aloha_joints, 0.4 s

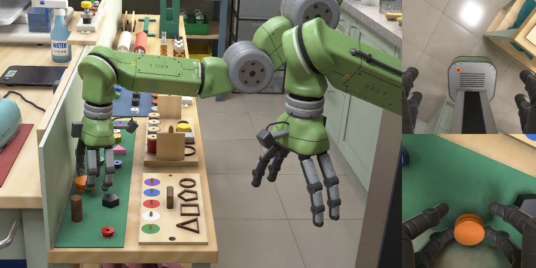R joints 27 17 17 62 146 110 38, 537 -419 26, 10 -2 -99, 17 98 0, 51, tips 18 -33 146, 18 33 146, -18 26 147, -18 -27 147. L joints -27 -36 83 66 121 147 -122, 387 38 162, 0 0 -100, 0 -100 0, 126, tips 18 74 147, 18 -74 147, -18 -74 147, -18 74 147. Torso joints 763. Base. Camera 1023 626 636, -55 -74 -40, -81 58 4
[-0.480, -0.630, 1.441, 1.144, 2.112, 2.557, -2.121, 1.00, 0.018, 0.074, 0.147, 0.018, -0.074, 0.147, -0.018, -0.074, 0.147, -0.018, 0.074, 0.147, 0.464, 0.296, 0.303, 1.083, 2.546, 1.927, 0.659, 0.40, 0.018, -0.033, 0.146, 0.018, 0.033, 0.146, -0.018, 0.026, 0.147, -0.018, -0.027, 0.147, 0.763, 0.000, 0.000, 0.000]

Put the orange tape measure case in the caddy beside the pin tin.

[-0.481, -0.632, 1.442, 1.146, 2.111, 2.558, -2.120, 1.00, 0.018, 0.074, 0.147, 0.018, -0.074, 0.147, -0.018, -0.074, 0.147, -0.018, 0.074, 0.147, 0.516, 0.140, 0.560, 1.213, 2.358, 2.301, 0.139, 0.40, 0.018, -0.033, 0.146, 0.018, 0.034, 0.146, -0.018, 0.010, 0.143, -0.018, -0.011, 0.143, 0.763, 0.000, 0.000, 0.000]
